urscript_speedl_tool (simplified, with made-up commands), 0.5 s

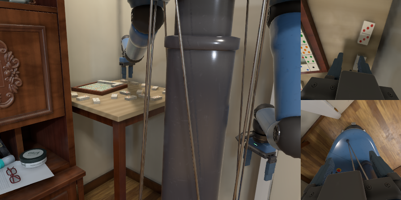R 415 475 771, 0 100 0, 36 0 -93, 94. L -145 246 1478, 0 100 0, 70 0 71, 41. Base. Camera 1078, 1 26 96, 100 -2 0

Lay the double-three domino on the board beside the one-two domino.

right: speedl(in_tool([0.000, 0.000, 0.000, 0.00, 0.00, 0.00]), a=5)
right: rq_move(0)
left: speedl(in_tool([-0.019, 0.044, 0.009, 0.00, -0.01, 0.08]), a=5)
left: rq_move(143)
set_base([0.000, 0.000, 0.000])
